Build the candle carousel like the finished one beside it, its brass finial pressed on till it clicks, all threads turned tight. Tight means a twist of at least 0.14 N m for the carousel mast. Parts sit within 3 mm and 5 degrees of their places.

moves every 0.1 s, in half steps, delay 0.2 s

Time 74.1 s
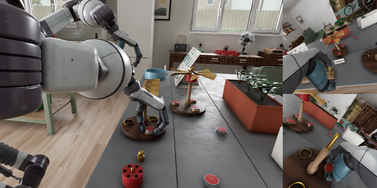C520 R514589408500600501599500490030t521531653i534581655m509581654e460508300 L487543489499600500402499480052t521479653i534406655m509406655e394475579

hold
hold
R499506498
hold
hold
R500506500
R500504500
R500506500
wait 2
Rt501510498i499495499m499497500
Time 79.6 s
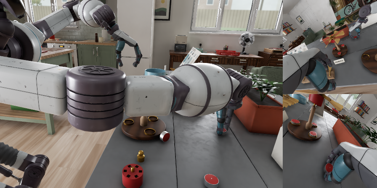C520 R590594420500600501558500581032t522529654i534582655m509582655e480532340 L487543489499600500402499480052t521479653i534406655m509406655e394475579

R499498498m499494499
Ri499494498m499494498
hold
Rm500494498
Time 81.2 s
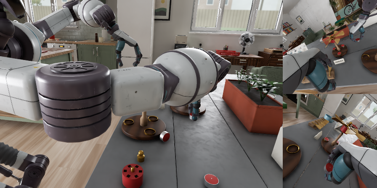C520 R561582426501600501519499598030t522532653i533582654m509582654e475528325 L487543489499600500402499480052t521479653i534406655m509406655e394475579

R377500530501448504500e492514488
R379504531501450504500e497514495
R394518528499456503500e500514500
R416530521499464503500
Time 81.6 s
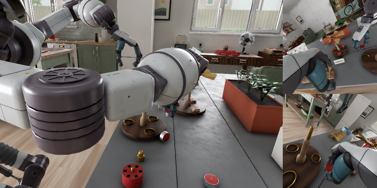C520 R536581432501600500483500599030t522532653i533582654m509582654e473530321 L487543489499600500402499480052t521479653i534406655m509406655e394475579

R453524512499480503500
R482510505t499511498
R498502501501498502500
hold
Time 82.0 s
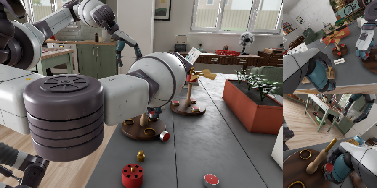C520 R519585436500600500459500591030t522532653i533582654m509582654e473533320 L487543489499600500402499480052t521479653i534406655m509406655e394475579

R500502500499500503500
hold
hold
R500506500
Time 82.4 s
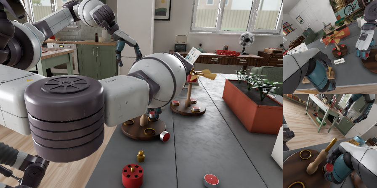C520 R519586436499600500459499591030t521531653i533582654m509582654e473533321 L487543489499600500402499480052t521479653i534406655m509406655e394475579

R498510501
R498514501497500499500
R501514502
R501514502
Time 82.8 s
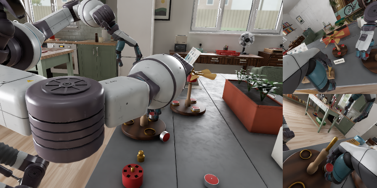C520 R519587437499600500459499591030t521531653i533582654m509582654e473534321 L487543489499600500402499480052t521479653i534406655m509406655e394475579

R500512500
hold
Rt502512498
R502506499500500500500
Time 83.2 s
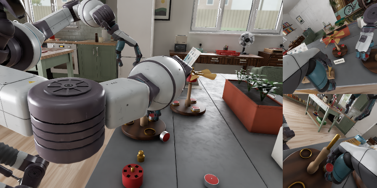C520 R519589437499600499459500591030t521531653i533582654m509582654e473535321 L487543489499600500402499480052t521479653i534406655m509406655e394475579

hold
hold
R500506500
R498504501
R498506501
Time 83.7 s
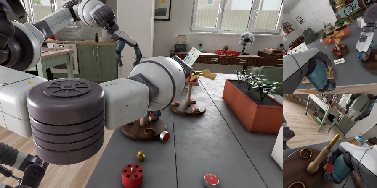C520 R519589437499600500459500591030t521531653i533582654m509582654e473535321 L487543489499600500402499480052t521479653i534406655m509406655e394475579

hold
hold
hold
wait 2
R500508500
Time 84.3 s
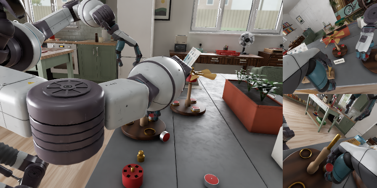C520 R518589437499600500459500591030t521531653i533581654m509581654e473535321 L487543489499600500402499480052t521479653i534406655m509406655e394475579

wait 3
Rt500512497i500496499m500496499
Rt500506499i500498500m500498500
R502506499t500499500i499500500m500500501
R502504499i500501500m500501500
hold
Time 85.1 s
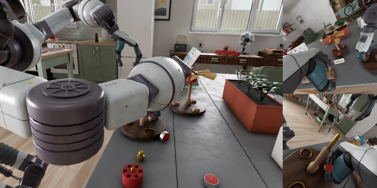C520 R518589437499600500459500591031t521530653i534582654m509581653e473535321 L487543489499600500402499480052t521479653i534406655m509406655e394475579

Rt500500499i500502500m500502500
R501502502t500499500i500502500m500503501
R501500502t500495500i500506500m500508501
R500494500t500492500i500509500m500514501
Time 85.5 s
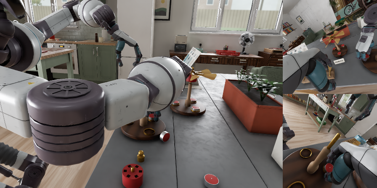C520 R518589437499600500459500591034t521528653i533583654m509582653e473535321 L487543489499600500402499480052t521479653i534406655m509406655e394475579

R500472500t500491500i500512501m500515501e502478499
R500446500t500493500i500510501
R500430500i500506500m500504500
R498434501
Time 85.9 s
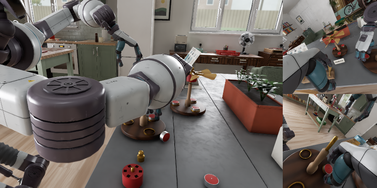C520 R518587437499600499459500591051t521521653i533592654m509594654e473534321 L487543489499600500402499480052t521479653i534406655m509406655e394475579

R500458500
hold
R502500499
hold
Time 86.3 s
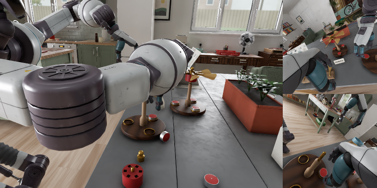C520 R518575437499600499459500591060t521518653i533598654m509598654e474528321 L487543489499600500402499480052t521479653i534406655m509406655e394475579

hold
Rt500499500i500502501m500499500
Rt500493501i498510502m499488496
Rt500482501i494520501m498466475
Rt500474499i493522499m499459451
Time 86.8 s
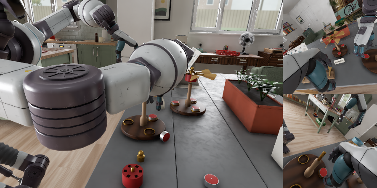C520 R518575437499600499459500591061t521517653i533599655m509598654e474528321 L487543489499600500402499480052t521479653i534406655m509406655e394475579

Rt500476498i492521497m500472452
Ri493513497m501488468
Rm501499486
Rm501498492
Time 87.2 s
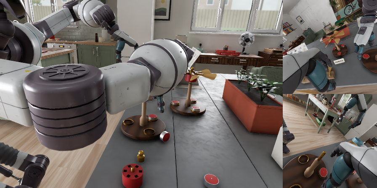C520 R518575437499600499459500591081t521490653i525626654m508556604e474528321 L487543489499600500402499480052t521479653i534406655m509406655e394475579

Rm500500495
R504502488503512508500t500507501i500497501e494498487
R513506468506532520500t500511501i500494502m500500499e482508464
R519508449508548531500t500513501i500491502e470520446
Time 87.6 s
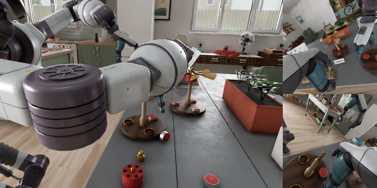C520 R518575437499600499459500591084t521487652i521629653m508554594e474528321 L487543489499600500402499480052t521479653i534406655m509406655e394475579

R522512443510554534500t500512500i500489501e465524439
R522512443510554534500t500511500i500489500e462520439
R522512443510554534500t500511500i500490499e460518438
R521510444510556534500t500508500i500490500e457516437
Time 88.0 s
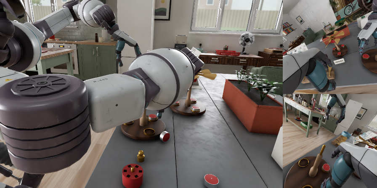C520 R521576428480598508492490599063t521502653i522617655m508554593e469531313 L487543489499600500402499480052t521479653i534406655m509406655e394475579

R518514443510556534500t500507500i500490500e454516437
R518512443510554534500i500494500e455510441
R520512442510554534500t500504500i500496500
R518512443510554534500t500504500i500495500
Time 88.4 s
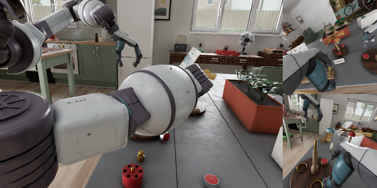C520 R524578418465591523528487595048t521512653i522606655m508554593e461534300 L487543489499600500402499480052t521479653i534406655m509406655e394475579

R515516442510556534500t500501500i500497500m500500499
R513518446509552532500t500505500i500493500m500500497
R510528453509544528500t500501500i500499500m500501500e456498457
R507528467506530520500t500504500i500496500m500500499
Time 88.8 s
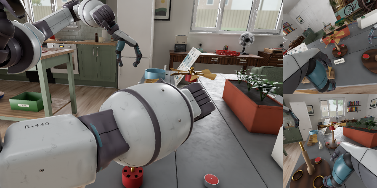C520 R528580408457579544564492576041t521516653i522600655m508554593e451536289 L487543489499600500402499480052t521479653i534406655m509406655e394475579

R506516484503516508500t500499500i500502500m500500502
Ri500501500
Rm500500501
R498500501
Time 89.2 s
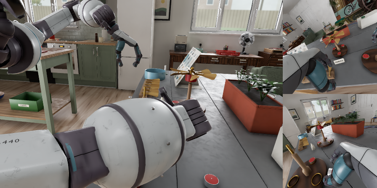C520 R530584401458570558581500559037t521518653i522598655m508554592e444536283 L487543489499600500402499480052t521479653i534406655m509406655e394475579

hold
hold
R500514500498500501500
R500528500
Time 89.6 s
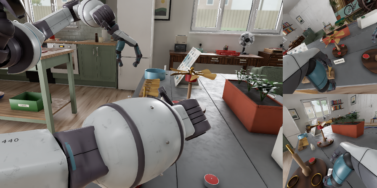C520 R530584401458570558581500559039t521517653i522599655m508554593e444536283 L487543489499600500402499480052t521479653i534406655m509406655e394475579

R500536500
R500534500
R500530500
R500524500
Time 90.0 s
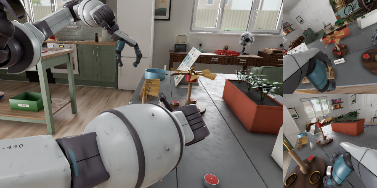C520 R530590401458570557581501559039t521517653i522599655m508554593e444538283 L487543489499600500402499480052t521479653i534406655m509406655e394475579

R500518500
R500510500
hold
hold
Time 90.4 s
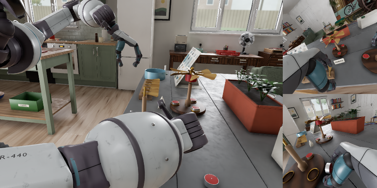C520 R530594401458570557581501559039t521517653i522599655m508554593e444540284 L487543489499600500402499480052t521479653i534406655m509406655e394475579

Rt500502500i500498500
Rt500505500i500495500
hold
Rt500505500i500495500
Rt500504500i500495500
Rt500504500i500495500
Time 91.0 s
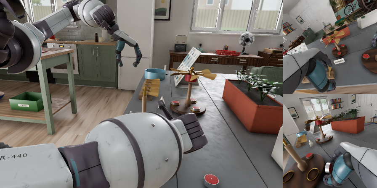C520 R530594401458571557581500559034t521520653i522595655m508554593e444541284 L487543489499600500402499480052t521479653i534406655m509406655e394475579

Rt500504500i500495500
Rt500504500i501495500
Rt500504500i501495500
Rt500504500i501495500
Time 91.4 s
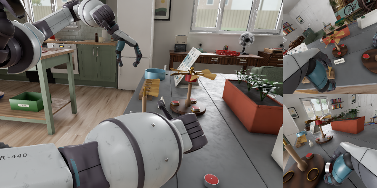C520 R530594401458571557581500559026t521525653i522589655m509554593e444541284 L487543489499600500402499480052t521479653i534406655m509406655e394475579

Rt500504500i500495500
Rt500504500i500495500
Rt500505499i500494499m500500499
R500502500t501512497i502488497m500499496
Rt502518496i503483495
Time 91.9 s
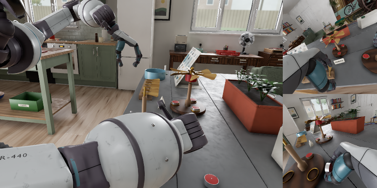C520 R530594401458571557581500559020t521529654i523584655m509554593e444540284 L487543489499600500402499480052t521479653i534406655m509406655e394475579

Rm500500496
Rt501519496i502482495m500500496
Rt501516496i502485496m500500496
Rt501510498i501491498m500500496
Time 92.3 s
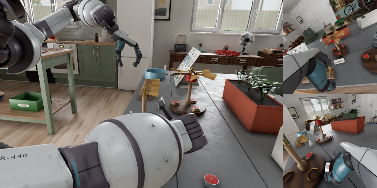C520 R530594401458571557581500559018t521530653i523582655m509554589e444541284 L487543489499600500402499480052t521479653i534406655m509406655e394475579

Rt501509499i501493499m500500496
R500496500m500500496
R500492500i501492498m500500496
R500482500t501508498i501491498
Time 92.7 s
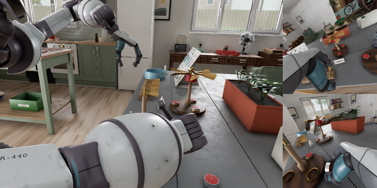C520 R530594401458571557581500559018t521530653i523583655m509554584e444541284 L487543489499600500402499480052t521479653i534406655m509406655e394475579

R500472500m500501498e502482499
R502462499496500498500
R501456497487500492500m500502498
R501464497474500481500
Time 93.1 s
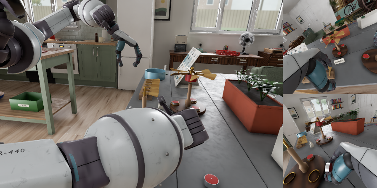C520 R530591401458571557581500559018t521530653i523583655m509554580e444539283 L487543489499600500402499480052t521479653i534406655m509406655e394475579

R501480497456498469500t501509499i502490498
R502494496445498459500t501511498i502489497e510424505
R504500495440500456500t501513498i502487497
R503504493440500456500t502515497i502486497
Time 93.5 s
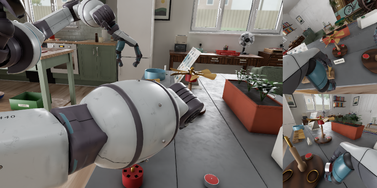C520 R530585400467584544581501559019t521530653i523583655m509556578e445530283 L487543489499600500402499480052t521479653i534406655m509406655e394475578

R502504496440500456500t502517496i502484496
R502508496439498454500t502518496i503482495e526456529
R502510496439498454500
R504512495439500454500
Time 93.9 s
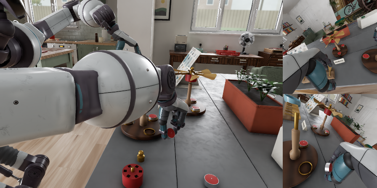C520 R532587397500600501581500559019t521530653i523583655m509556578e447517285 L487543489499600500402499480052t521479653i534406655m509406655e394475579

R502518496440500456500i502482495
R504522495441500457500e551492560
R502532496447500463500
R501530497461500473500
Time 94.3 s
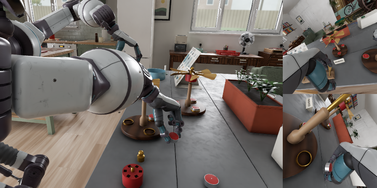C520 R534589394530587462580499560019t521530653i523583655m509556578e454513293 L487543489499600500402499480052t521479653i534406655m509406655e394474578

R499518498481500486500
hold
R499502498t502516496i502485496
R500502500498500501500t501510498i501491498
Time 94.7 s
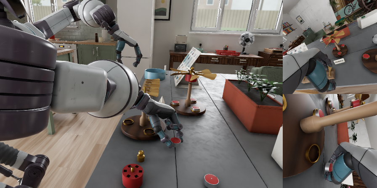C520 R535592393543571445580499560019t521530653i523583655m509556578e462514302 L487543489499600500402499480052t521479653i534406655m509406655e394475579

Rt501508498i501492498
R501508502497500499500
R501512502496500501500
R500516500t501509499
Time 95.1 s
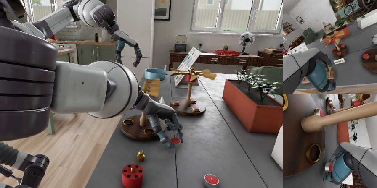C520 R535593392543571444580499560019t521530653i523583655m509556578e462514302 L487543489499600500402499480052t521479653i534406655m509406655e394475579

R500514500
R500512500
R500510500
hold
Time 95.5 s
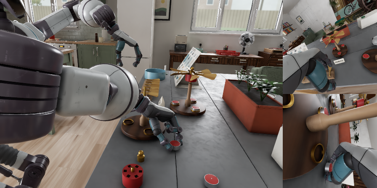C520 R535596392543570443580501560019t521530653i523583655m509556578e463515303 L487543489499600500402499480052t521479653i534406655m509406655e394475579

R500508500t501511498i501491498
R500508500500500500500t502513497i502488497
Rt502515497i502487497
Rt502516496i502485496
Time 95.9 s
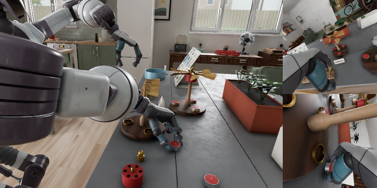C520 R535596393543570443580500560019t521530653i523583655m509556578e463516303 L487543489500600500402499480052t521479653i534406655m509406655e394475579

Rt502518496i502483496
Rt502519496
Rt501509498i501491498
Rt500499500i500500499
Ri500501500
Rt500499500i500501500
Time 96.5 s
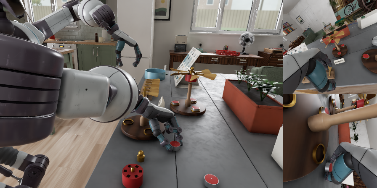C520 R535596393544569443580499560019t521530653i523583655m509556578e463516303 L487543489499600500402499480052t521479653i534406655m509406655e394475579

R500506500i500502500
Rt501500500
Rt500496500i499507500m500500501
Rt501492500i499512501m500499506
Rt501490500i498515501m500499507
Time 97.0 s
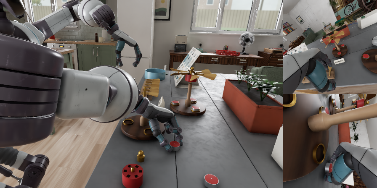C520 R535596392543570443580499560022t521527653i523584654m509556578e463516303 L487543489499600500402499480052t521479653i534406655m509406655e394475579

Rt501491499i498514500m500500507
Rt502494500i499510500m500500507
Rm500500507
R498500501t502500500i500502500m500499506
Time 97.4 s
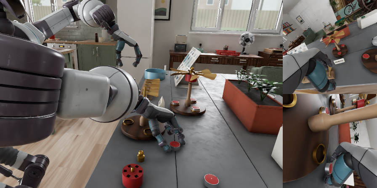C520 R535596393543570443580500560036t520519653i521597655m509555585e463516303 L487543489499600500402499480052t521479653i534406655m509406655e394475579

R494494506t502503500i501496500
R488484515e506486513
R482472524i500495500
R489460531514500510500t500503500i501497500
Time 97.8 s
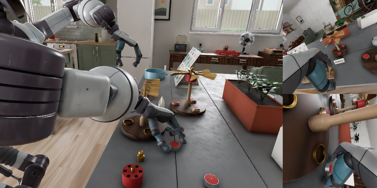C520 R535596393543570443580500560040t521518653i521602654m509554592e463516304 L487543489499600500402499480052t521479653i534406655m509406655e394475579

R508454535535500528500t500509499i501491499m500500497
R526448536552502540500t499501500i500498500m500500501e474482464
R531446537561500546500t500504500i500494500m500500499e473488465 Le500504500
R531446537564500547500t500496501i499503501m500500502e477502468
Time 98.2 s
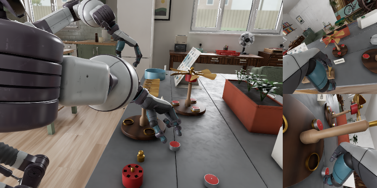C520 R533590398540575447580500560034t522521653i522597654m509554593e463512303 L487543489499600500402499480052t521479653i534406655m509406655e394474579

R536440536566500546500i500502500e482506476 Le500492500
R525464527553500537500e490516485
R519472514531500518500
hold
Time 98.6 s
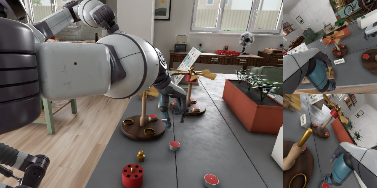C520 R537580408508599487580502560031t521522653i521594655m509554593e459512298 L487543489499600500402499480052t521479653i534406655m509406655e394476579

R501500502
hold
hold
hold
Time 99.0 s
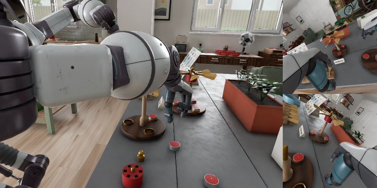C520 R539577411500600500580500560033t521521653i522595654m509554593e458513297 L487543489499600500402499480052t521479653i534406655m509406655e394475579

Rt500498500i500502501m500500501
Rt500491502i502509502m499501514
Rt500483502i504523502m498513538
Rt500473500i507528499m499548556
Rt501478498i507523497m501572546
Rt500482496i508512497m502563523
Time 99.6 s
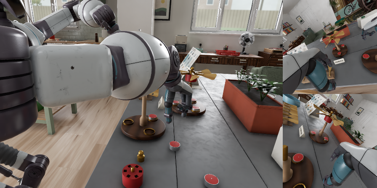C520 R539577411500600500580500560041t521516654i522601656m508554601e458513297 L487543489499600500402499480052t521479653i534406655m509406655e394475579

Rm502534504
Rm501512499
hold
Rt500499500m500502500
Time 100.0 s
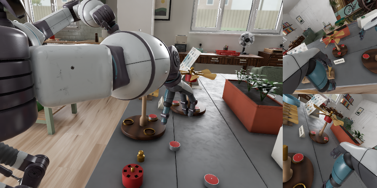C520 R539577411500600500580500560117t521489652i532626655m509627655e458513297 L487543489499600500402499480052t521479653i534406655m509406655e394475579

hold
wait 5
R490516456500512500500t500505502i501501500m500499500
R482534414500522500500t500510502i501497500m500496500
R479550394501526502500t500513501i500493500m500492500e444524436
